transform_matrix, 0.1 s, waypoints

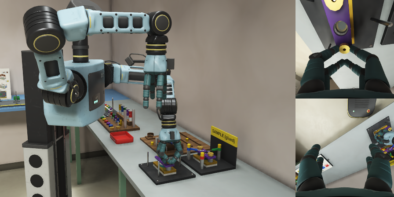R 390 -272 381, 0 0 -100, 0 100 0, 112, tips 19 -66 131, 19 66 131, -19 66 131, -19 -66 131. L 416 -2 75, 8 -19 -98, 93 38 0, 18, tips 19 16 130, 19 -18 131, -19 -5 126, -19 5 126. Base. Camera 509 -1156 566, -16 97 -20, 99 16 1
right matrix: -1.000 -0.001 -0.003 0.390 -0.001 1.000 0.002 -0.272 0.003 0.002 -1.000 0.381; gripper: 0.112; thumb: 0.019 -0.066 0.131; index: 0.019 0.066 0.131; middle: -0.019 0.066 0.131; ring: -0.019 -0.066 0.131
left matrix: -0.369 0.926 0.077 0.416 0.907 0.377 -0.188 -0.002 -0.204 0.001 -0.979 0.075; gripper: 0.018; thumb: 0.019 0.016 0.130; index: 0.019 -0.018 0.131; middle: -0.019 -0.005 0.126; ring: -0.019 0.005 0.126
base: 0.000 0.000 0.000

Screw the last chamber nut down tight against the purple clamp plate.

right matrix: -1.000 0.000 -0.001 0.389 0.000 1.000 0.001 -0.272 0.001 0.001 -1.000 0.381
left matrix: 0.624 0.769 -0.137 0.398 0.752 -0.639 -0.161 0.000 -0.211 -0.002 -0.977 0.075; gripper: 0.003; thumb: 0.018 -0.006 0.119; index: 0.019 0.015 0.112; middle: -0.019 0.013 0.114; ring: -0.019 -0.014 0.114
